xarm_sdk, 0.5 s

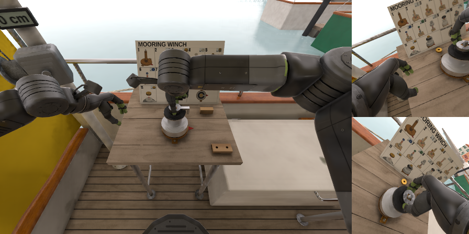R 516 8 135, 0 -6 -100, 100 -1 0, 39, tips 16 20 124, 24 74 125, 6 74 125, -10 43 56, -22 41 51. L 485 209 114, 0 -34 -94, -100 -1 0, 43, tips 15 -18 124, 23 -76 125, 6 -76 125, -10 -40 67, -22 -39 60. Base. Head 0 38. Camera 157 2 469, 68 0 -74, 0 -100 0
right.set_servo_cartesian([515.6, 7.5, 134.7, -179.8, 3.4, 89.2])
right.set_gripper_position(344)
right.move_thumb(15.9, 20.1, 124.2)
right.move_index(23.8, 73.7, 125.4)
right.move_middle(6.2, 74.3, 125.3)
right.move_ring(-9.7, 43.0, 55.9)
right.move_little(-21.8, 41.5, 50.9)
left.set_servo_cartesian([485.5, 209.3, 113.8, -179.8, -20.0, -89.6])
left.set_gripper_position(383)
left.move_thumb(14.9, -17.7, 124.3)
left.move_index(23.5, -75.7, 125.2)
left.move_middle(6.3, -76.3, 125.1)
left.move_ring(-9.8, -40.1, 66.6)
left.move_little(-21.6, -39.1, 59.9)
base.move(0.0, 0.0, 0.0)
head.move(0.1, 38.5)

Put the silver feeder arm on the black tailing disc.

right.set_servo_cartesian([515.0, -2.5, 136.9, -179.9, 3.5, 89.2])
right.set_gripper_position(402)
right.move_thumb(16.3, 16.4, 124.4)
right.move_index(24.0, 77.5, 125.5)
right.move_middle(6.2, 78.1, 125.5)
right.move_ring(-9.9, 42.6, 56.0)
right.move_little(-21.5, 41.5, 50.9)
left.set_servo_cartesian([492.1, 200.5, 111.1, -179.6, -19.3, -91.4])
left.set_gripper_position(388)
left.move_thumb(15.0, -16.8, 124.3)
left.move_index(23.5, -75.9, 125.2)
left.move_middle(6.3, -76.5, 125.1)
left.move_ring(-9.8, -40.1, 66.7)
left.move_little(-21.4, -39.1, 60.0)
head.move(0.3, 38.5)
